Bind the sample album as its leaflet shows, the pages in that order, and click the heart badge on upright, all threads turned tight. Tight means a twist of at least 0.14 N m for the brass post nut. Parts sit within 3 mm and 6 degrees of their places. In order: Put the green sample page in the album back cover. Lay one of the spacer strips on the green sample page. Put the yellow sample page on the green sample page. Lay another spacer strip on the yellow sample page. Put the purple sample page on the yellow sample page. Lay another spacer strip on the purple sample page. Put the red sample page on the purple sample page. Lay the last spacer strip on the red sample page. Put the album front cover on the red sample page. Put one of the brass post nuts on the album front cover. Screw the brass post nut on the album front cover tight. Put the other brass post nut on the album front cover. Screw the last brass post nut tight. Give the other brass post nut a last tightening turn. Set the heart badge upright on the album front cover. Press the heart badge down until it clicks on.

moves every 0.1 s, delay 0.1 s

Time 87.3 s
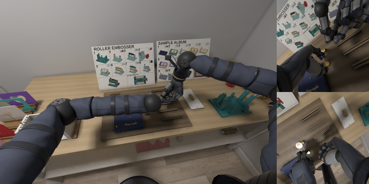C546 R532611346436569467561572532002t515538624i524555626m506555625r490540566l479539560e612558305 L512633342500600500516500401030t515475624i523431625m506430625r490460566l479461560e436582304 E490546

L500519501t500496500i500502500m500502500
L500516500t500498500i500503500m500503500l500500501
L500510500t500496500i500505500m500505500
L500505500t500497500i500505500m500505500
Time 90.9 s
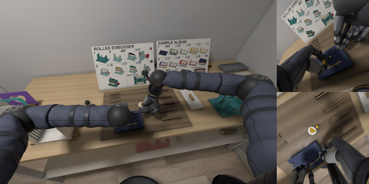C546 R500627333436569466561572532000t515542624i523551625m506551625r491540561l479539555e592566318 L479627323501600501521501402010t516468624i525444626m506441625r490458556l478458551e403579294 E490546

R480515491 L474506484
R491513496 L488508493
R499510499 L497506498
R501507500 Lm500508496r499499500
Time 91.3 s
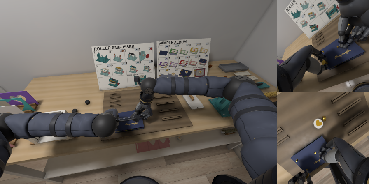C546 R495632330436569467561572532000t515542624i523551625m506549624r491541561l479540555e587569320 L472630318500600500522500402010t516468624i525444626m506441625r490458556l478458551e396580289 E490546

hold
Ri500498499
hold
hold
hold
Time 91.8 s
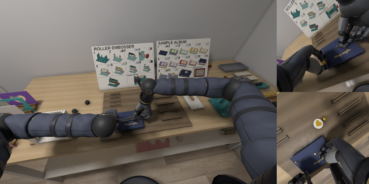C546 R495633331436570467562572532000t515541625i524550625m506547624r491541561l479540555e587570320 L472630318500600500522500402011t516468624i525444626m507441625r489457556l478458551e396580289 E490546

L501501501
Rt500504498 L501502502
L501504502
L500505502
Rm500502501 L500505501
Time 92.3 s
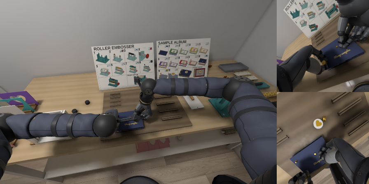C546 R495633331436570467562572532000t515540624i524550625m506547624r491541561l479540555e587570320 L472631319500600500522500402011t516468624i525444626m507441625r489457556l478458551e397581289 E490546

Rt501504499 L500505500
hold
L500501500
R499503499
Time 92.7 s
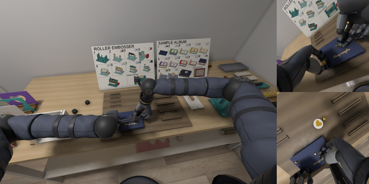C546 R495633331436570467562572532000t515540624i524550625m506547624r491541561l479540555e587570320 L472633319500600500522500402010t515468624i525445626m506441625r489457556l478458551e397582289 E490546

hold
Rm500503501 L500500500500503499500
L500500499500522499500t502489497i498505498
L500500498500542500500e465477479
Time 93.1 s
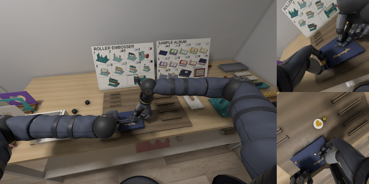C546 R495633331436570467562572532000t515540624i524550625m506547623r491541561l479540555e587570320 L472633319500600500509500400011t515468624i524445626m506441625r489457556l478458551e393580286 E490546

L500500497500552500500t502490497m500507497
L500500497500554500500e468468477
R500503499 L499500498500550499500t500491497
L499500498499544499500t500491498i499505498m499507497e489464495
